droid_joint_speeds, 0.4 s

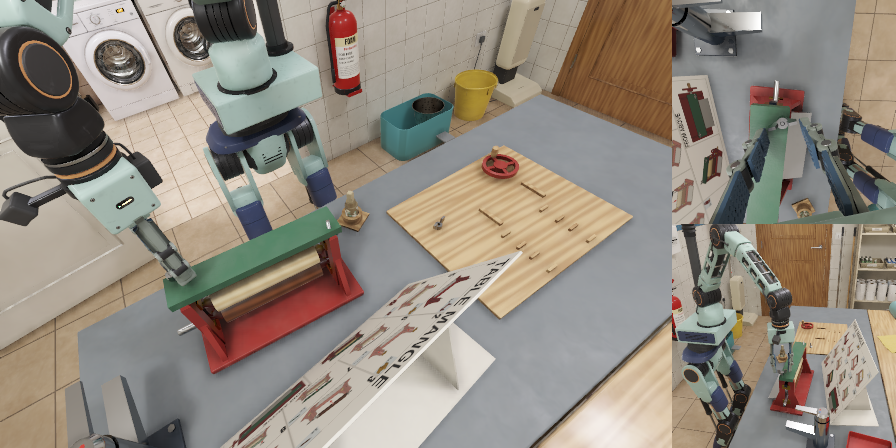R joints 32 32 -3 94 2 54 37, 462 -296 1032, 1 0 -100, -96 -29 0, 46. Torso joints 427. Base. Camera 848 -196 1407, -60 27 -75, 52 85 -11

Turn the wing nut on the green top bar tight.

[-0.04, -0.06, 0.00, 0.10, 0.00, -0.04, 0.04, 0.68, 0.000, 0.000, 0.000, 0.000]
